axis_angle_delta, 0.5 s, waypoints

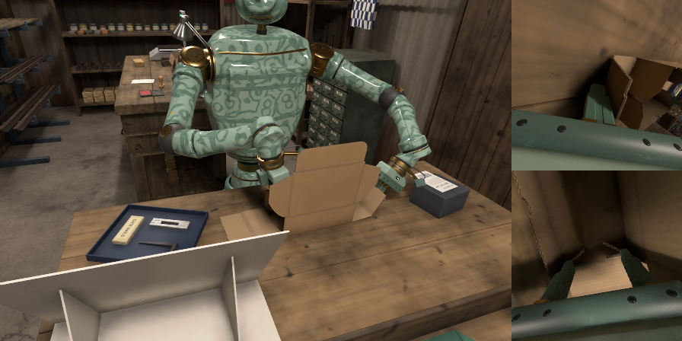R 528 -105 76, 5 23 -97, 100 -1 4, 71. L 549 197 22, 0 -61 -80, -2 -80 61, 0. Base. Camera 1202 -439 583, -82 31 -48, 35 94 2

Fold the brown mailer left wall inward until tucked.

right position: 0.1 -0.1 -1.3; rotation: -0.78 -0.62 -0.04 0.8
left position: 0.1 -4.3 4.5; rotation: 0.00 -0.80 0.61 20.2; gripper: 4.6
base: 0.0 0.0 0.0
